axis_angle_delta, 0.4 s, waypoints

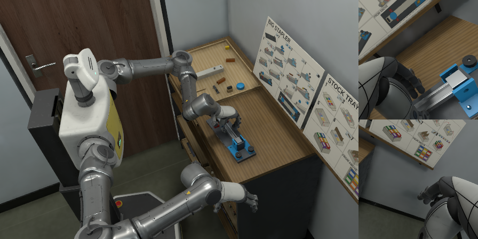R 532 -421 253, 0 0 -100, 100 -1 0, 104, tips 9 -10 133, 25 112 135, 7 113 135, -11 113 131. L 601 81 68, 0 2 -100, -94 -33 -1, 32, tips 15 -27 134, 26 -74 135, 7 -74 136, -11 -44 71. Base. Camera 442 -1109 1428, -3 69 -72, 99 -9 -13

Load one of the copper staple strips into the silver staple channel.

right position: 0.0 0.0 0.0; rotation: -0.99 -0.16 -0.03 0.1
left position: 0.3 5.5 3.8; rotation: -0.03 0.02 -1.00 10.6; thumb: 0.0 0.0 0.0; index: 0.0 0.0 0.0; middle: 0.0 0.0 0.0; ring: 0.0 0.0 0.0
base: 0.0 0.0 0.0
